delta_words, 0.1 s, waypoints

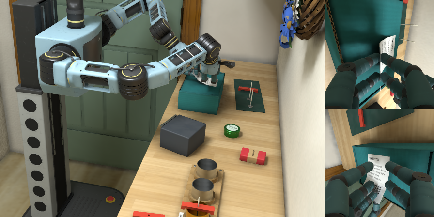R 223 648 1528, 20 75 63, -23 66 -71, 17, tips 19 -17 131, 19 16 131, -19 17 131, -19 -17 131. L 164 667 1600, 67 70 -22, 69 -71 -16, 0, tips 19 6 131, 19 -5 131, -19 -5 130, -19 7 130. Base. Camera 785, 2 47 88, 100 -5 0

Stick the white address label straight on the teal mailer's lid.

R right 9 down 19 away 38 tipaway 0 open 1t500500500i500500500m500500500r500499500 L left 5 down 17 away 1 tipaway 0 open 1t500491495i500514493m500512494r500488494 B500500500
